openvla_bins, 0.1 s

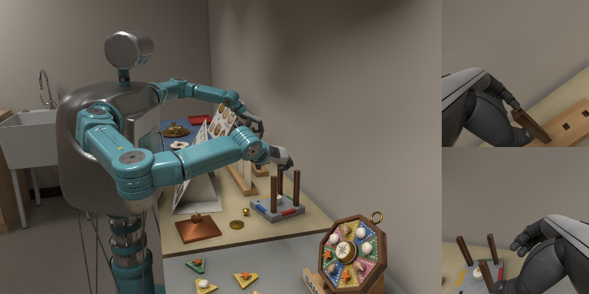R 152 58 1059, -6 45 89, 99 -7 10, 52, tips 16 13 124, 21 80 125, 4 80 125. L 166 -46 1674, 7 99 15, -98 9 -16, 21, tips 15 -22 124, 15 -72 125, 6 -44 74. Base. Camera 648, -4 -95 -32

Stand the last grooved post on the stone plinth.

128 128 128 128 128 128 139 128 128 128 128 128 128 128 128 128 128 128 128 128 128 128 55 128 128 128 128 128 128 128 128 128 128 128 128
